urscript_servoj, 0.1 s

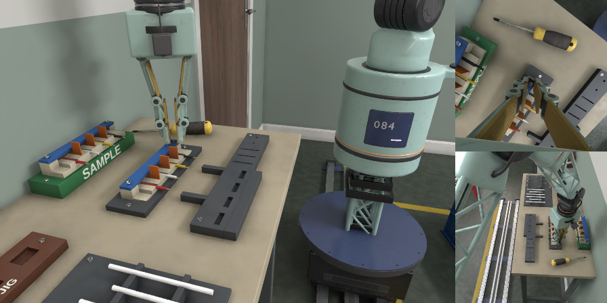R joints 42 39 105 0 36 -66, 596 -504 59, 0 0 -100, -42 91 0, 14. Torso joints 66. Base. Camera 1170 -202 336, -85 -27 -46, -29 96 -2
servoj([0.7268, 0.6813, 1.8311, -0.0028, 0.6284, -1.1533])
rq_move(235)
set_torso([0.066])
set_base([0.000, 0.000, 0.0000])

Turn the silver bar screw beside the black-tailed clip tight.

servoj([0.7261, 0.6870, 1.8333, -0.0033, 0.6203, -1.2831])
